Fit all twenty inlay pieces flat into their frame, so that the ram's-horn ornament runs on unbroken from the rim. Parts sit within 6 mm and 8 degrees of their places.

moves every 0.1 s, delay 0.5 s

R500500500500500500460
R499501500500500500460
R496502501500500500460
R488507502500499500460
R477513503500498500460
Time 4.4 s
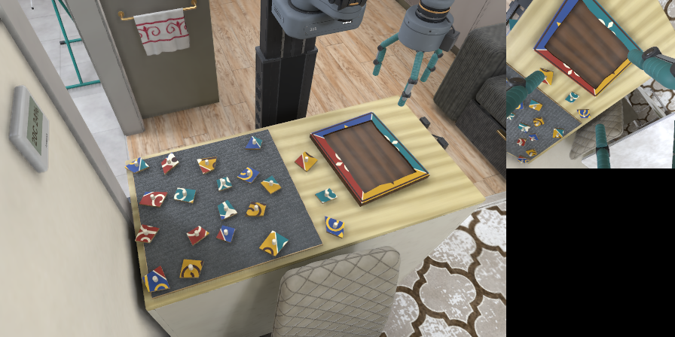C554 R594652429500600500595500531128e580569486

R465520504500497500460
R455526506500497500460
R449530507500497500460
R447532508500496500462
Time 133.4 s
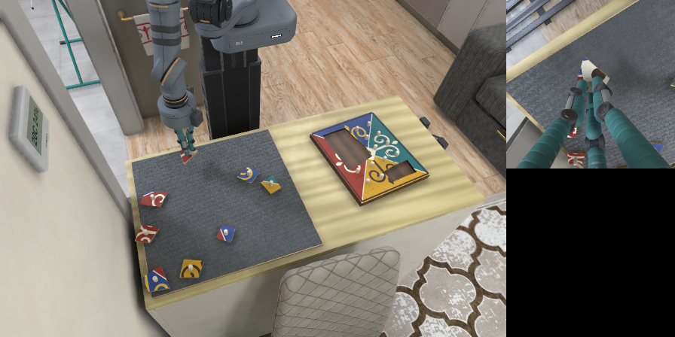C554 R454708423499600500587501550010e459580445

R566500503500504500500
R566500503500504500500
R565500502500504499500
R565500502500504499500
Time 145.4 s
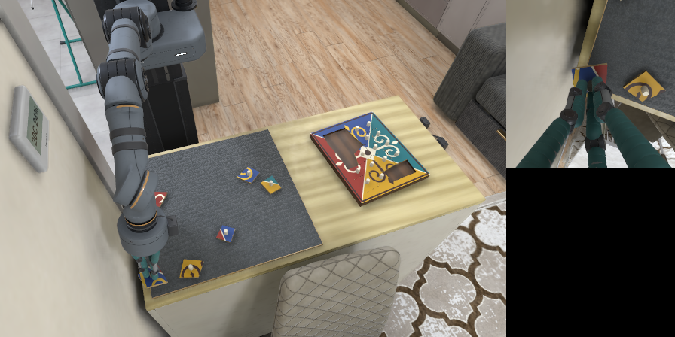C554 R435709325490598480520521596010e431620395

B500508500
B500523500
R502499501500500501500 B500539500
R505499502 B500550501
B500555501
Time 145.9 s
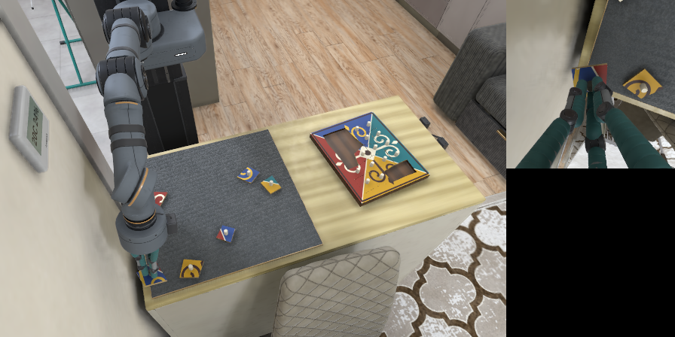C554 R435708325490598481520521596010e431620395

B501554500
B501548500
B500536500
B500521500
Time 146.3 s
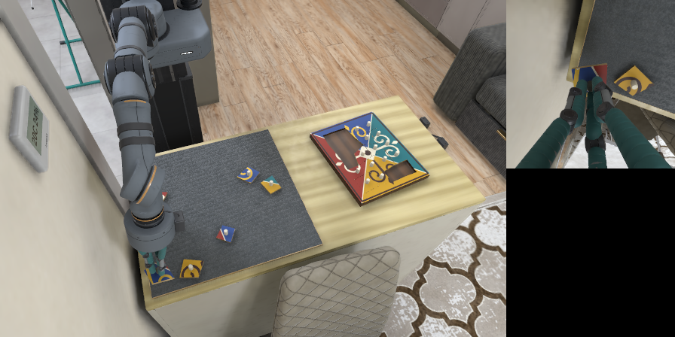C554 R445708329490598481520521596010e444620400

hold
hold
hold
hold
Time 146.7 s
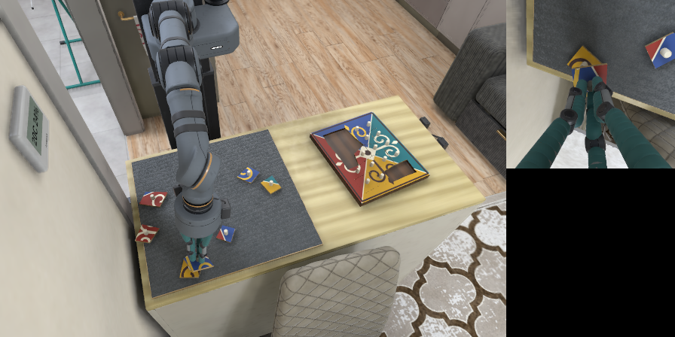C554 R468708336489598481519521596010e465620406

hold
hold
hold
hold
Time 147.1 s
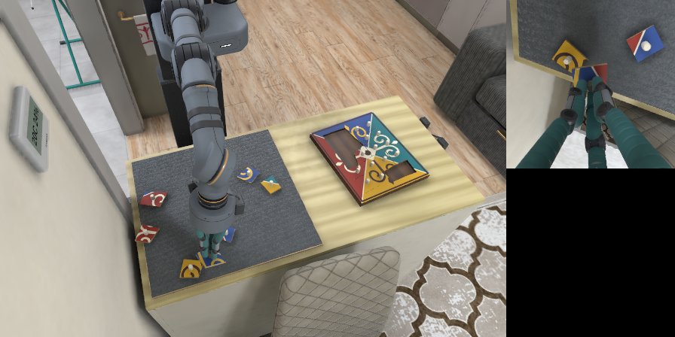C554 R470708337489598481520521596010e466620407

R502500502500502500500
R507500506500504499500
R516500514500511497500
R525499522500519495500
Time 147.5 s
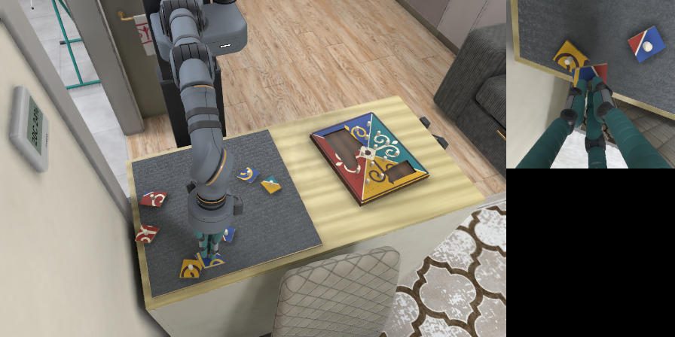C554 R470708337489598481519521596010e466620407

R537499533501527494500
R544500541502533493500
R549500545502537493500
R549500545503539493500
